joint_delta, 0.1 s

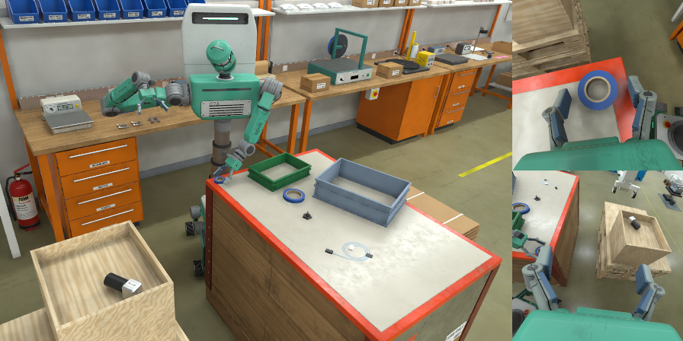R joints 152 106 73 142 88 74 27, 373 -427 1264, 84 22 -50, 26 -96 1, 116. L joints 117 -14 27 100 131 -22 1, 474 -107 911, 24 -68 -69, -94 -33 0, 87. Torso joints 376. Base. Camera 2310 -496 2041, -83 26 -50, 27 96 6

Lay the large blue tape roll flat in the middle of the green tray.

L500500500500500501500462 B500500500
